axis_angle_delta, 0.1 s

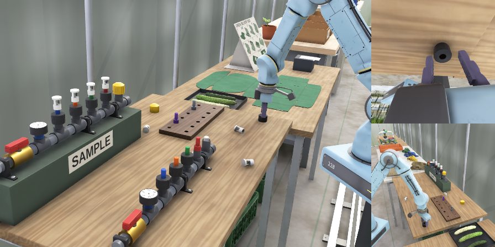R 253 -367 35, 0 0 -100, -50 -87 0, 45. Base. Camera 1078 882 571, -35 -86 -37, -93 36 5

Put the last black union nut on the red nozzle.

position: 0.0 -0.1 -1.4
base: 0.0 0.0 0.0
